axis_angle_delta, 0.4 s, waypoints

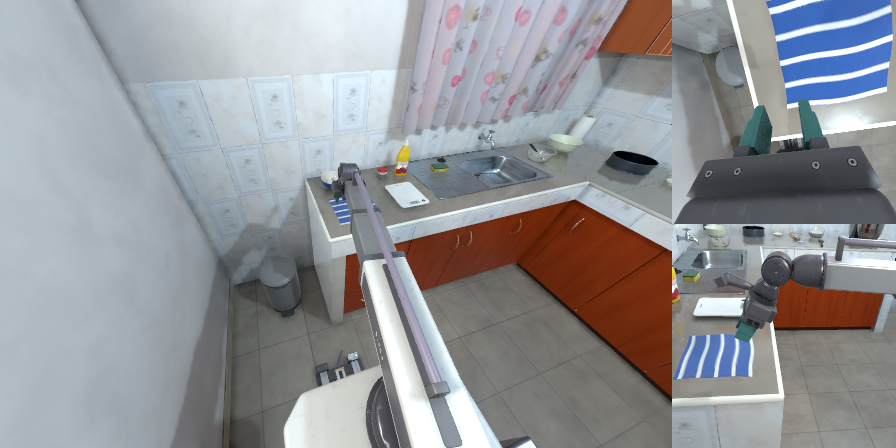R 809 -120 1033, 44 -1 -90, -2 -100 0, 36. Camera 35 145 1615, 71 -22 -67, -30 -95 0

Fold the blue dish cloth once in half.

position: 0.0 0.0 -10.8; rotation: -0.02 -1.00 -0.03 0.1
